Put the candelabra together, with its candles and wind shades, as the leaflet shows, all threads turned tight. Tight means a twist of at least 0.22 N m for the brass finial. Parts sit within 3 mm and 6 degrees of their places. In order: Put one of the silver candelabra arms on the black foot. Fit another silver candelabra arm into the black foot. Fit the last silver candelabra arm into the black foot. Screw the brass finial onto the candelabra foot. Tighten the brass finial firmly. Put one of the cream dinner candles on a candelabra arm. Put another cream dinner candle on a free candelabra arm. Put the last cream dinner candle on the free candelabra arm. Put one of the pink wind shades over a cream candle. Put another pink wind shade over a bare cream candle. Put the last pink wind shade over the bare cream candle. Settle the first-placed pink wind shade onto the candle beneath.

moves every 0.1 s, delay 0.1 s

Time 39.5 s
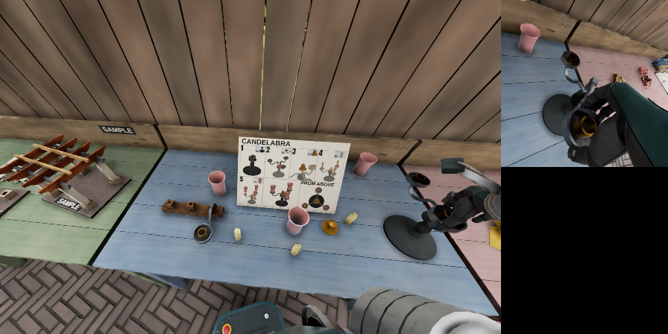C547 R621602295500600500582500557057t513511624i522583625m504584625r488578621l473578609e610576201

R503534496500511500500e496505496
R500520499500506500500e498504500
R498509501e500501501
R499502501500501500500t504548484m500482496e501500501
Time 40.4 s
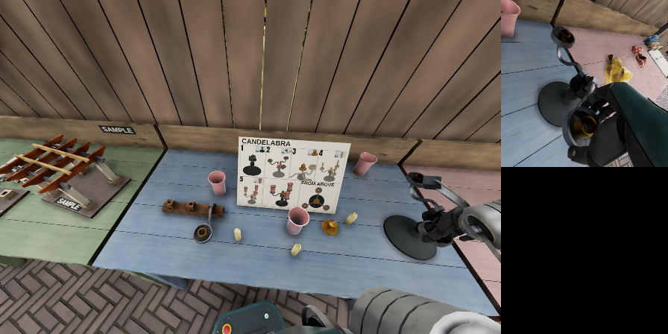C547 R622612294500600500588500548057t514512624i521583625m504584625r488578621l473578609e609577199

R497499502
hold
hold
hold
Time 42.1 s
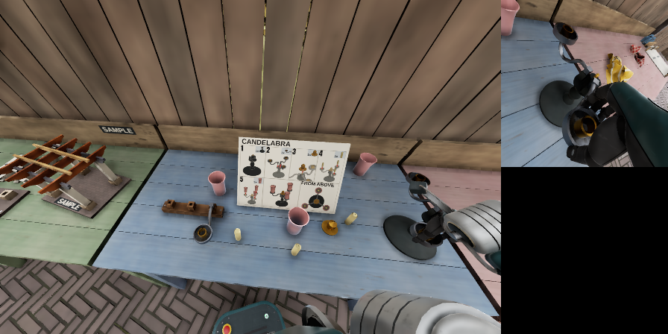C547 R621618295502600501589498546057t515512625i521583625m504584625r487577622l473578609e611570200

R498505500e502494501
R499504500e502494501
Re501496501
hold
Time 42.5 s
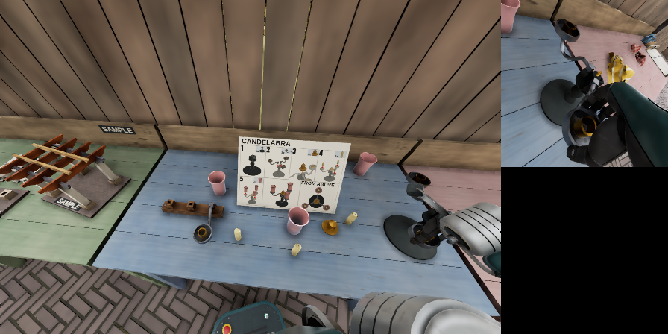C547 R621620295502600501589498546057t515512625i521583625m504584625r487577622l473578609e611567200

hold
hold
Rt502530494i499483498m500489498r501497500
Rt500505500i500497500m500498500r500499500
R499498501t500499500i500501500m500501500r500501500l500501500
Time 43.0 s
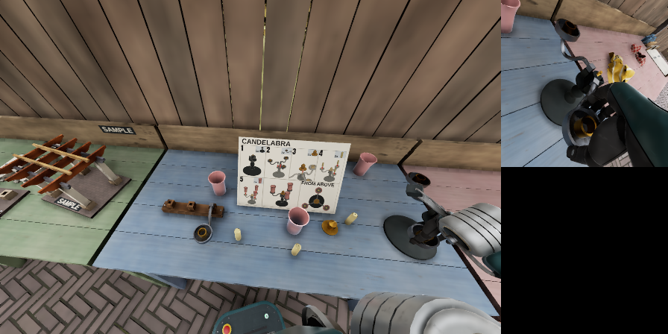C547 R621620295502600501589498546057t515511625i521583625m504584625r487577622l473578609e611567200

Rt500499500i500502500m500502500r500502500l500502500
R498497500t500499500i500502500m500502500r500503500l500503500
R498497500t500499500i500502500m500503500r500503500l500503500
R499493500t500493499i500507500m500507500r500509500l500510500
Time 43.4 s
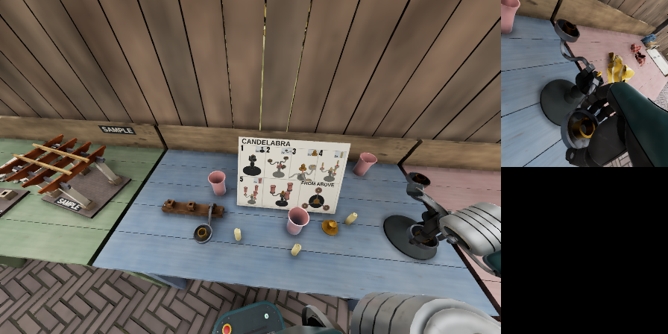C547 R621620295502600501589498546063t515508625i521585625m504586626r487579622l473580609e611567200

R498487502t500489499i500512500m500511500r500514499l501510499
R492478508t500491500r500513499l500511497e506498509
R482472516t500496500i500504500m500504500e512499522
R467473528i499498500m500499500e520498541
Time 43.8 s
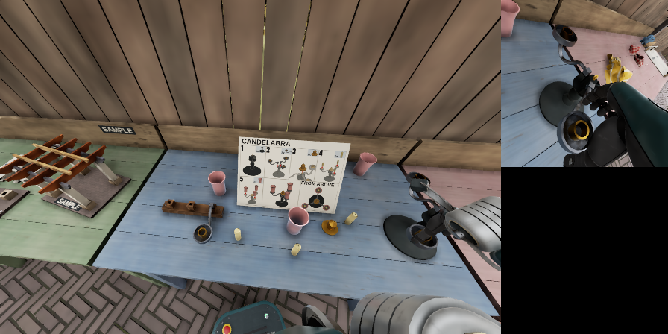C547 R620614296502600501589498546083t515498624i522597625m504596626r487593622l473590609e612566202

R454478537t500501500m500497500e524497562
R446485541t500501500i500498500
R442490539
R440494535500499501500
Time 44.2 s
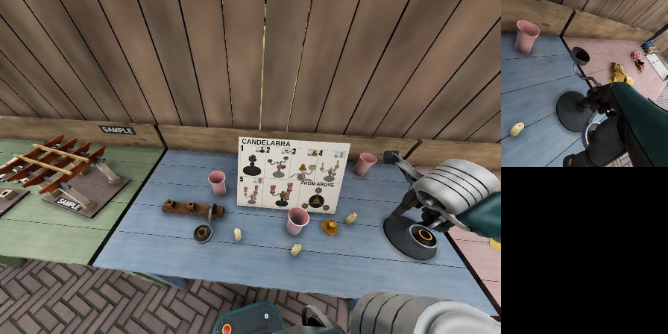C547 R604605309502600501589497546081t515498624i521595625m504595626r487595621l473592608e621564225

R438496532
R436498528
R434500524
R433502520
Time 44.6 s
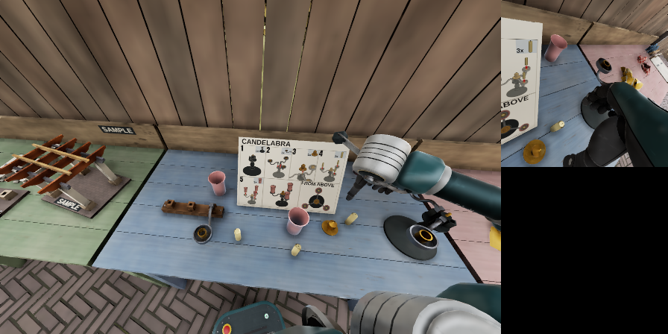C548 R575604324502600501589498546081t515499624i521595626m504594626r487595621l473592608e619555269

R432503517e463484576
R432505513e454484571
R431505509e447482565
R430508504500499501500e441475557
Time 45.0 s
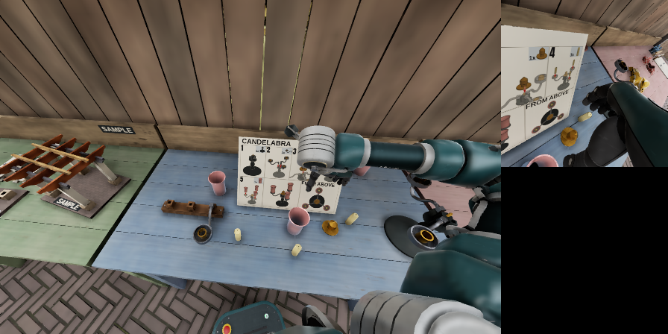C548 R548605330502600501589497546081t515499624i521595626m504594626r487595621l473592608e600548300

R431509501e432467549
R432509497e431470540
R433510494501500501500e430486533
R433512490e432504528
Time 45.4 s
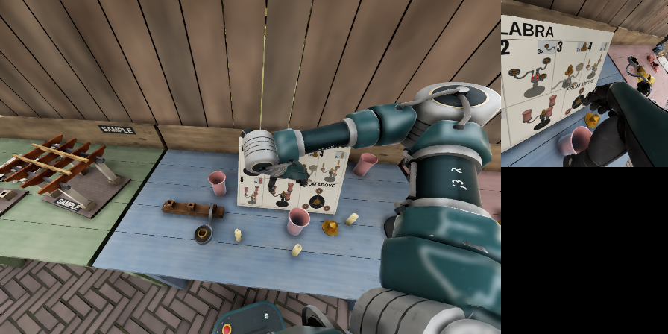C548 R523609331502600501588497547081t515499624i521595626m504594626r487595621l473592608e578539315

R434514487501499501500e432511522
R435516483
R436517480
R437519477501499500500
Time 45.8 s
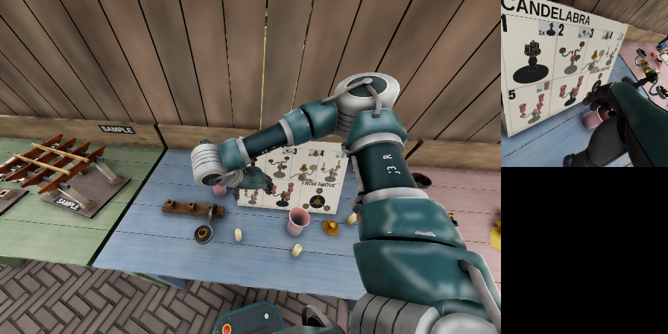C548 R496615326502600503588497547081t515499624i521595626m504594626r487595621l473592608e549541324

R440521474
R443525471501499501500
R447528470501498501500
R458531474501498501500
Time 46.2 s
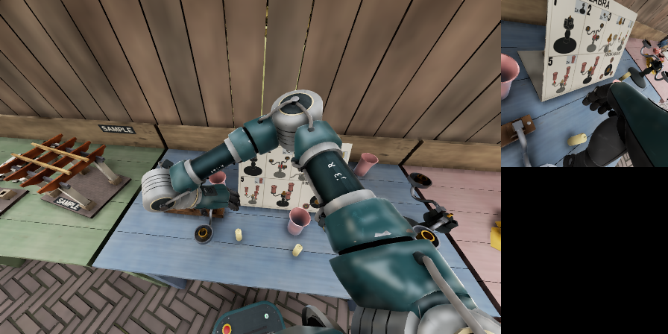C548 R472623315502600504588497548081t515499624i521595626m504594626r487595621l473592608e521550324

R470531480501499501500e472543489
R485525488501499501500e493547494
R495518495e501537496
R500509499e504517499
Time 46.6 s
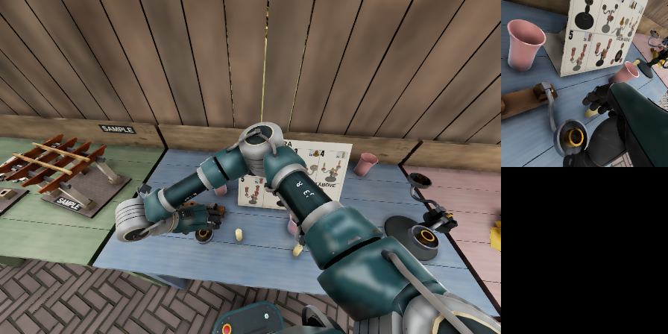C548 R458637307501600505587497550081t515499624i521595626m504594626r487595621l473592608e508569319

hold
hold
hold
hold
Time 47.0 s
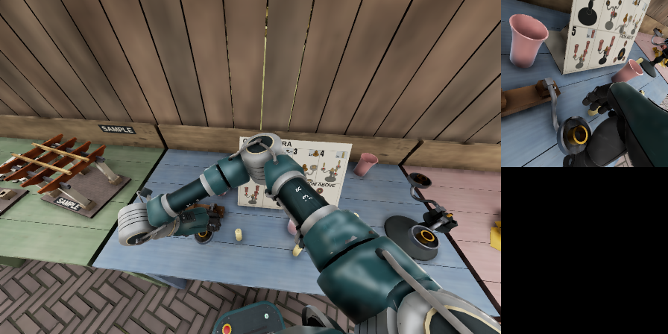C548 R458638307500600505587497550081t515499624i521595626m504594626r487595621l473592608e509570319

hold
R501500498
R501500497
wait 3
R501503497
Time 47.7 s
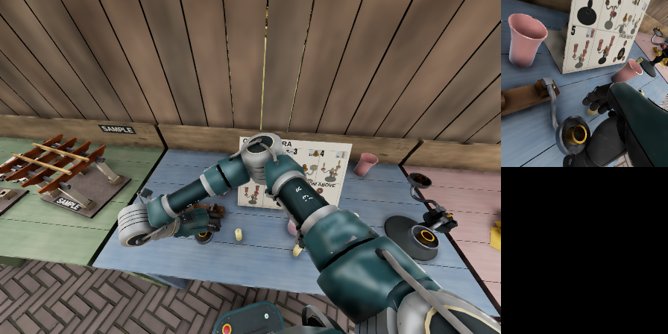C548 R458638307500600505587497550081t515499624i521595626m504594626r487595621l473592608e509570319

R501507494
R501515494500499500500e499516496
R500521496e501522495
R501519498e503520496
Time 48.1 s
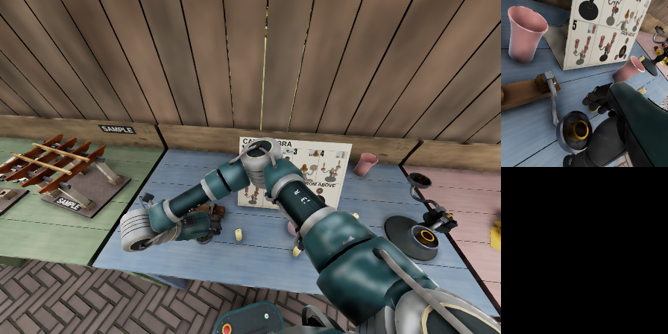C548 R459643305501600505586497551081t515499624i521595626m504594626r487595621l473592608e509573319

R501513499e501513497
R500506499e500507498
hold
hold
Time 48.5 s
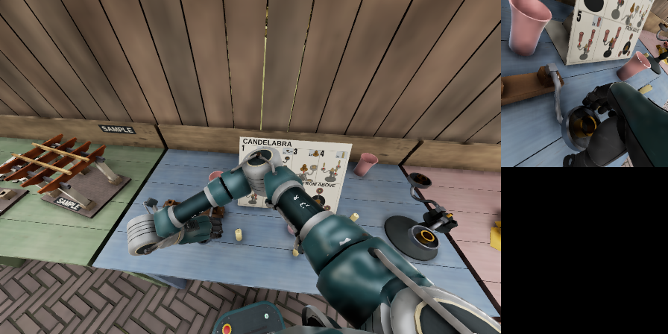C548 R459647305500600505586497551081t515499624i521595626m504594626r487595621l473592608e509579317

hold
R500499499t500507500i500495500m500495500r500494500l499493501
Rt500513500i500489500m500489500r500488500l499488501
R500498499t500513500i500489500m500488500r500487500l499489500
R500498499t500512500i500489500m500488500r500488500
R500498499t500501500i499500500m500500499r500496500l500503499
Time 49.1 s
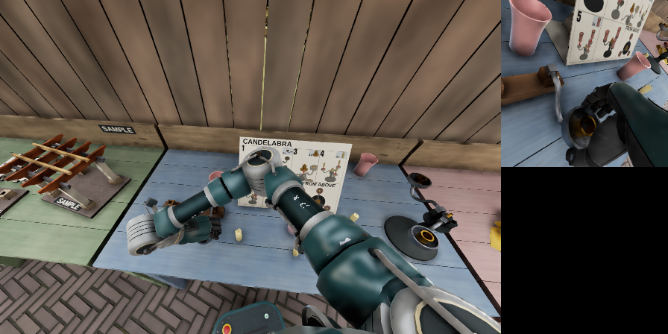C548 R459647305500600505586497551062t515509624i521586626m504585626r487585621l473580610e509579317

R500497499t501519499i499492500m501497499
R500491499t502538492i499483498m501492498e498491502
R500483499t504549485i499474496m501486497e497482504
R500468498t504546486m500485497e497469506
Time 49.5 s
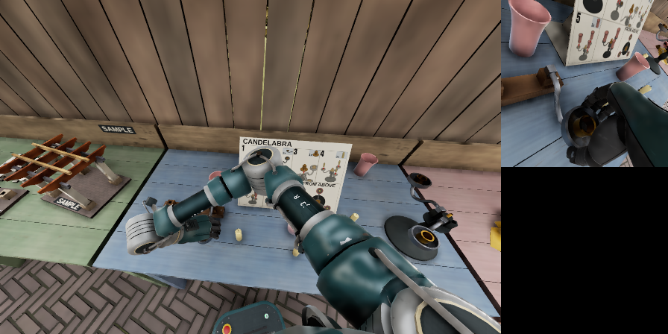C548 R459646305500600505586497551059t515512624i521585626m504586625r487580621l473582609e509578318

R500454498t505546484i499471494m500481496r500498500l500497500e496458506
R499446498i499470494e497451505
R499448499r500498500l500498500
R500460499
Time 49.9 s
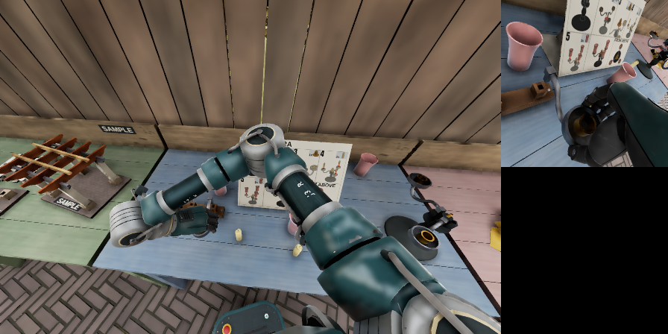C548 R459629305500600505586497551057t514513624i522585626m503586625r487579621l473580609e508562320

R500476499e499472499
R500489499
R499496499
hold
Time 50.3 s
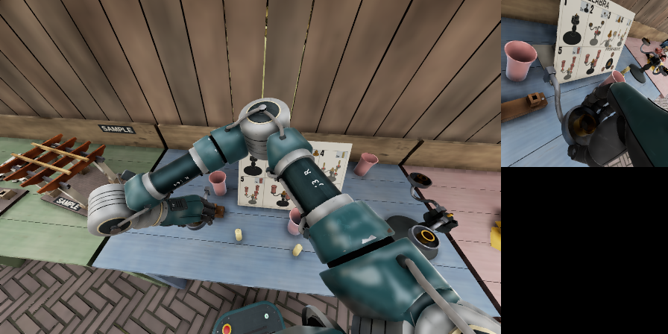C548 R459617305500600505586497551057t515513624i522585626m503586625r487579621l473580609e508550320

hold
hold
B498496498
B493489494
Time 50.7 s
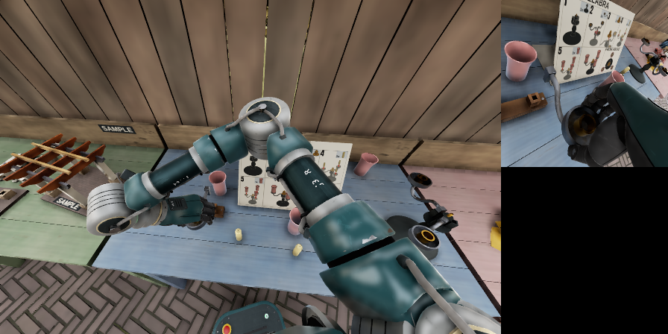C548 R459617305501600505586497551057t515513624i522585626m503586625r487579621l473580609e508550320

B487480489
B482471485
B477464481
Rt506546484 B472458477
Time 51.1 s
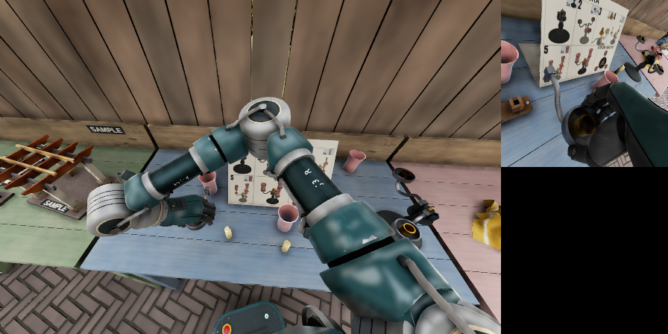C548 R459617304501600505586497551057t515513624i522585626m503586625r487579621l473580609e506550321

B468453474
B466448471
B464444469
B462441468
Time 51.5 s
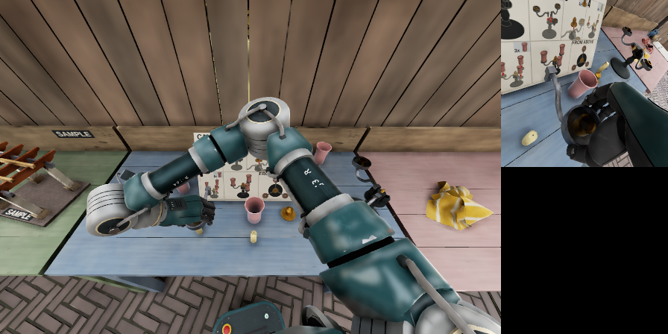C548 R459617304501600505586497551057t516513624i522585626m503586625r487579621l473580609e508550320

B460440467
B459440467
B460441467
B462443468
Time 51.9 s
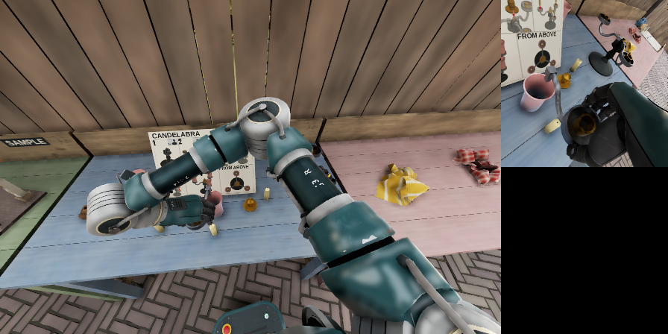C548 R459617305500600505586497551057t516513624i522585626m503586625r487579621l473580609e508550320

B464446470
Rt503546485m502482497 B467450472
B471455475
B475461478
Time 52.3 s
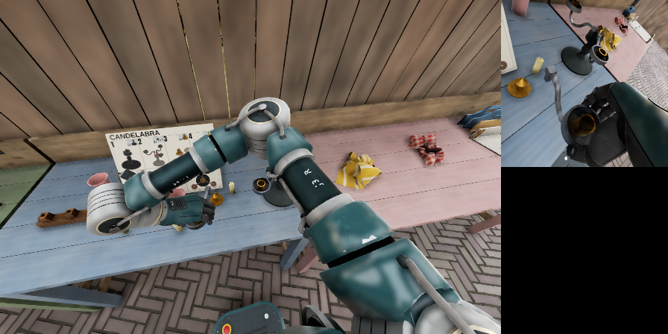C548 R458617305500600505586497551057t516513624i522585626m504586625r487578621l473580609e507550320

B479467483
B484475487
B489483491
B494491495
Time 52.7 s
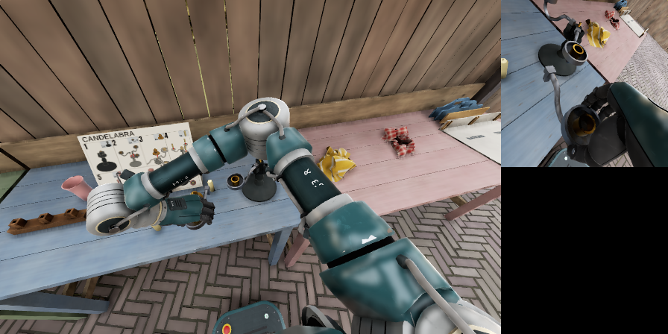C548 R458617305500600505586497551057t516513624i522585626m504586625r487578621l473580609e505550321

hold
hold
hold
hold
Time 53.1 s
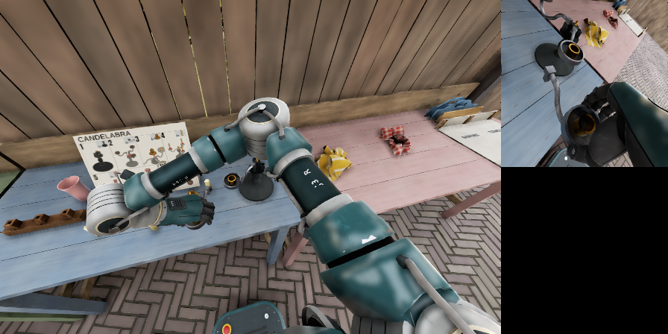C548 R458617305501600505586497551057t516513624i522585626m504586625r487578621l473580609e508550320

hold
hold
hold
hold
R500493499
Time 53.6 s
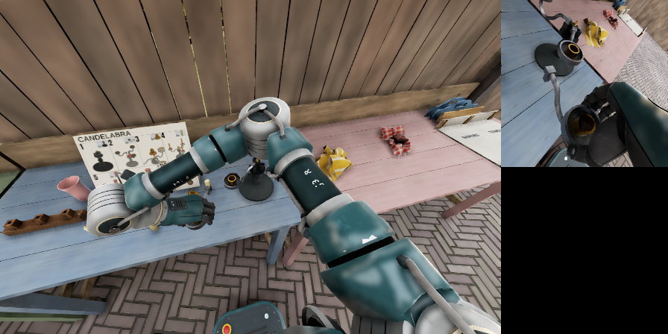C548 R459617305501600505586497551057t516513624i522585626m504586625r487578621l473580609e508550320

R500485499e502489500
R503473501500498500500e505475499
R509464504500495500500e513463499
R523461515500488500500e532446499
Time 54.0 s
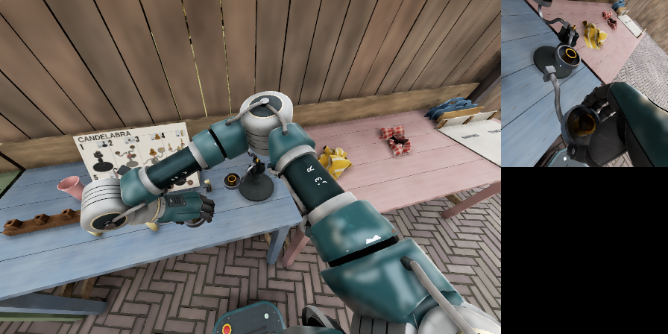C548 R460609305501600505585497552057t516513624i522585626m504586625r487578621l473580609e511541320

R538465526499481500500e554448501
R549473532499476500500e571465503
R553482534499474500500e580483502
R553488535500473500500
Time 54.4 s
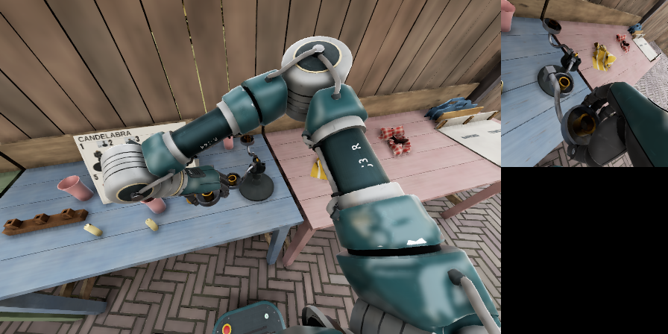C548 R473597315499600504571498571057t516513624i522585626m504586625r487578621l473580609e529526321

R552492535500473499500
R551495535500473499500
R551497535500473499500
R552500535500473499500
